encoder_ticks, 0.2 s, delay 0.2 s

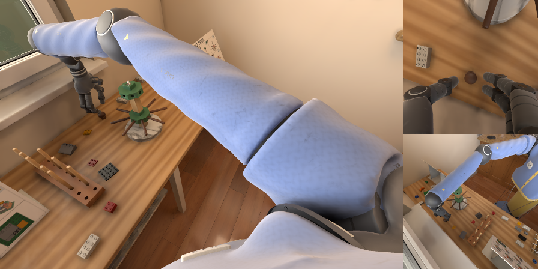R joints 97 -16 -129 33 -71 37 -7, 984 169 91, 0 0 -100, -87 49 0, 51, tips 0 -38 176, 15 36 178, -15 36 178. Torso joints 587. Base. Camera 128 -32 688, 59 -26 -76, -40 -91 0
3148,1862,579,2418,1239,2471,1965,51,0,-38,176,15,36,178,-15,36,178,587,0,0,2048

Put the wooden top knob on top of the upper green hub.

3097,1819,504,2332,1273,2519,1966,52,0,-38,176,15,36,178,-15,37,178,587,0,0,2048
